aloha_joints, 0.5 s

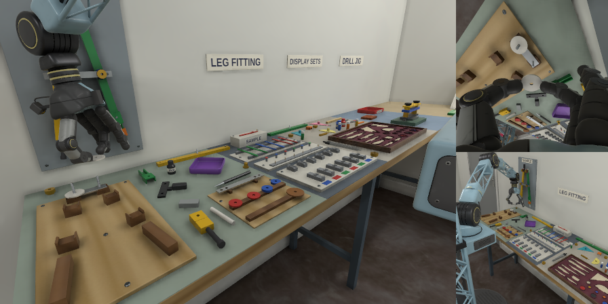R joints -38 57 -15 63 11 69 70, 773 411 109, -10 -10 -99, 70 -72 0, 31, tips 0 -29 158, 30 96 176, 0 25 160, -30 95 176. Torso joints 489. Camera 140 532 297, 71 -63 -33, -67 -74 -4
[-0.663, 0.993, -0.260, 1.106, 0.194, 1.205, 1.218, 0.20, 0.000, -0.029, 0.158, 0.030, 0.096, 0.176, 0.000, 0.025, 0.160, -0.030, 0.095, 0.176, 0.489]

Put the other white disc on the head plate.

[-0.659, 1.016, -0.255, 1.080, 0.196, 1.196, 1.211, 0.10, 0.000, -0.024, 0.156, 0.030, 0.095, 0.176, 0.000, 0.017, 0.157, -0.030, 0.094, 0.177, 0.489]
